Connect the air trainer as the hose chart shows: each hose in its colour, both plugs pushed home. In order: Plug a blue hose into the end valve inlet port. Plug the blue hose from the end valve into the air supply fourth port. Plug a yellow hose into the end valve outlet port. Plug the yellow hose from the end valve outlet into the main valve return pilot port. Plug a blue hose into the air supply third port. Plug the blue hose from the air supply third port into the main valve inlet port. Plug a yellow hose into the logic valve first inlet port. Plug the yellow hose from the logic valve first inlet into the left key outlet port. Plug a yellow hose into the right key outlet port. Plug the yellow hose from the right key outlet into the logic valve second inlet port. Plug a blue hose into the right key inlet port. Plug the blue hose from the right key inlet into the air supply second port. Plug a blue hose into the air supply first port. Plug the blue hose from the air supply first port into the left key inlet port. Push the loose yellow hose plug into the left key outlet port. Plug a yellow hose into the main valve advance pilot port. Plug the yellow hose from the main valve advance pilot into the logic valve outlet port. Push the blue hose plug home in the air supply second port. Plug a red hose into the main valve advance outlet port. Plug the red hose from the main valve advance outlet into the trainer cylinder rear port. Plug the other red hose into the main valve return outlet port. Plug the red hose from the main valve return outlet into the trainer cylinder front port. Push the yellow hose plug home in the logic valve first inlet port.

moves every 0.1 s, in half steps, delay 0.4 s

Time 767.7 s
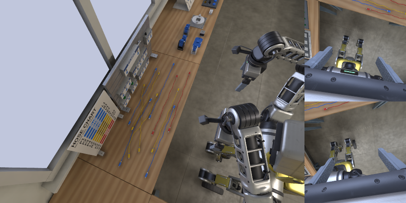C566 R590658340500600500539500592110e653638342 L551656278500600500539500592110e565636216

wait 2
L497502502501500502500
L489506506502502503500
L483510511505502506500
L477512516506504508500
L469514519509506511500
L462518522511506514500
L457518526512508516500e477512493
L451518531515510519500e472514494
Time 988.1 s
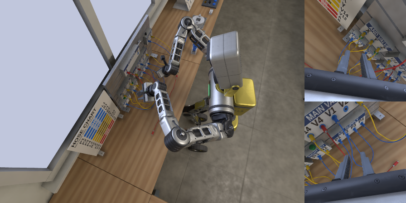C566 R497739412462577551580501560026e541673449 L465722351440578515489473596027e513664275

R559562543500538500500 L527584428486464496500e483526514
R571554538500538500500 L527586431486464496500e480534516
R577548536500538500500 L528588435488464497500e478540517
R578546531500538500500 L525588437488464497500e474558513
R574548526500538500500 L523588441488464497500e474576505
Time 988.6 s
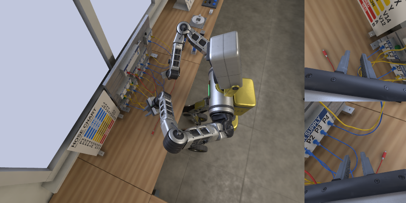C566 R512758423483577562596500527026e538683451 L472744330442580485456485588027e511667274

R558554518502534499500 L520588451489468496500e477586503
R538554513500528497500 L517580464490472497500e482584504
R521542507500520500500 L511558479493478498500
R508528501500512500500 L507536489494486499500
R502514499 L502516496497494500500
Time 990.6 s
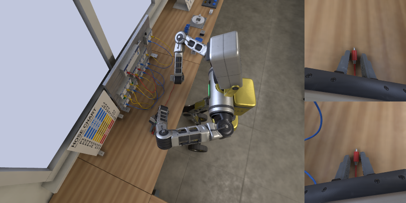C566 R535788432507576564599500489026e540704455 L481788309463577448419501559027e501701282

hold
hold
hold
hold
hold
hold
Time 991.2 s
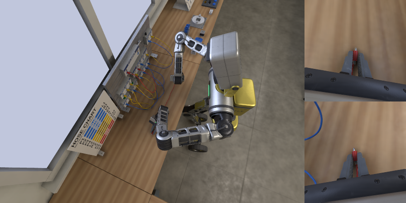C566 R535788432507576564599500489011e539705455 L481788309462576448419500559012e501702281

R499500498 L500490503503502500500
R498498494 L501476507503506500500
R493492488497498500500 L502454516507510502500
R489484483500496500500 L504434525510516503500
R484480480500490500500 L503416536515524503500
R480478478500484500500 L502406544518528504500
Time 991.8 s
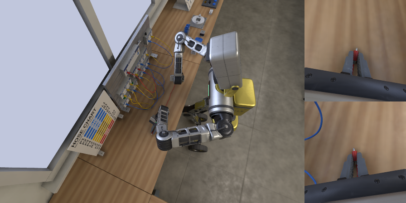C566 R535788432507576564599500489010e539705455 L481787310461577449420499560012e502702281

R478474482500480500500 L501404553519530505500
R475472484500480500500 L499406560519532505500
R473472488500480500500e493474491 L495410568521532507500
R470472491500478500500e495470494 L491414573521532507500
R468470495500478500500e499470496 L491418579521532504500
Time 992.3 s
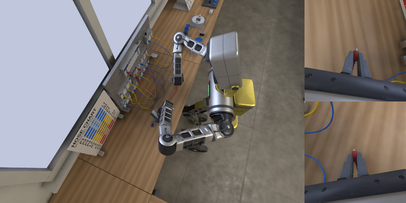C566 R531783426501577564600500499010e537703452 L482766319450581469434488574011e504689274

R467470500500478500500 L490422581521532504500
R465468507500476500500 L489422583521532507500
R463468511500474500500 L490420584521532507500
R460466514500472500500 L490420584521532504500
R457464516500470500500 L490420584521532504500
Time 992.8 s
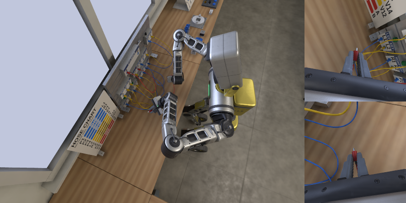C566 R523775424488577563598500519010e535696450 L480742339442581501460470586011e508677269

R452460517500468500500e540482532 L493422585521532507500
R451458518498466501500e549492540 L493424585521530507500e499488518
R449456520500464503500e556500545 L489434583519528505500
R446454519501462502500e555498538 L487446581518528504500
R445454520500462500500 L484466576517526505500
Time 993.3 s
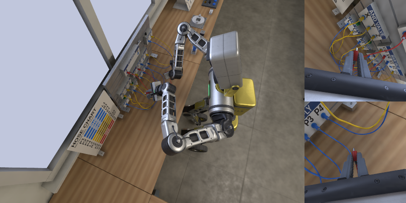C566 R512766427472577558590499544010e541687455 L477720362443575534488452587011e510672271

R444452519500462500500 L481484573517522505500
R446452519500462500500 L480498572515520503500
R448456518500462500500 L479510567514520504500
R454460516501466502500 L480516559512518503500
R461464512501472502500 L484520548510516503500
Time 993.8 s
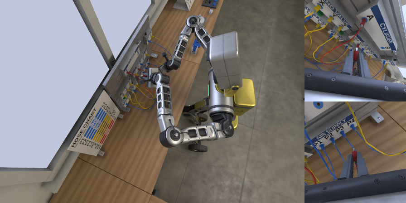C566 R497753433454577544569500572010e556685465 L474705384452564560513438577011e508673279

R472474509500480500500 L488516533507512502500
R484486505500488500500 L493512521506506501500
R494494502 L496506508503502500500
hold
R500500500
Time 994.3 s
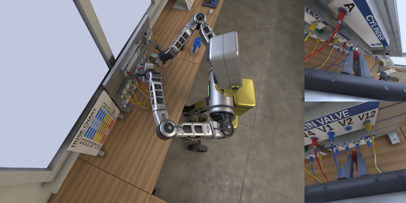C566 R485742437442577528544500590010e566683470 L469709401462556574527430567011e503681289

L500500500500500500500
R498502501
R488502507499500498500
R474502513498498497500
R468502515
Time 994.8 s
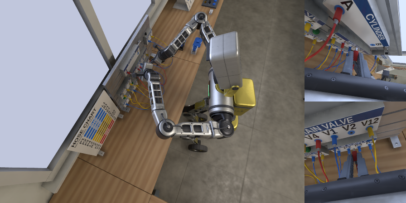C566 R483741437441576526541500591010e568683471 L468710402463554575528429565011e503684290

R467502516
R471500512500500500500
R479498509
R489498506
R497500502
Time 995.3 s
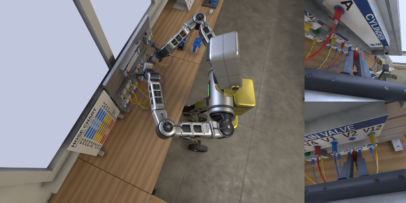C566 R479741440442578525540500592010e566683470 L468710402463554575528429565011e503684290

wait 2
R500498500
R497498502502502499500
R492498503
R488500504
R485498507e495492497
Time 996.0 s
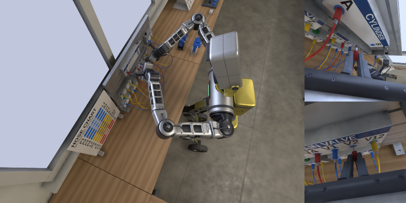C566 R474741442442578525540500592010e563683469 L468710402463554575528429565011e503684290

R482498509e489492493
R476498511
R471498512501500504500
R474498513
R483498508
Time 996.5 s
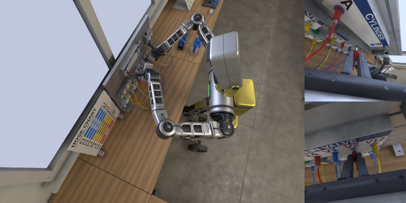C566 R472741443443578526541500591010e562682468 L468709402463554575528429565011e503683290

R492498503
R503500500
R504500499
R503500498
R503500498
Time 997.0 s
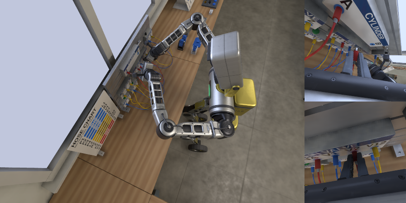C566 R471741443444579525541500591011e560682467 L469709402463554575528429565011e503683290

hold
R503500498500500500516
hold
hold
hold
R503498500
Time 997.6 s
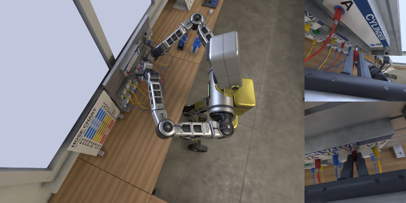C566 R471741443442577526541500591010e561682468 L468710402463554575528429565011e503683290

R508490497
R515478493
R531458488
R546440484499502498500 L501500502
R555424490502504499500 L505500506
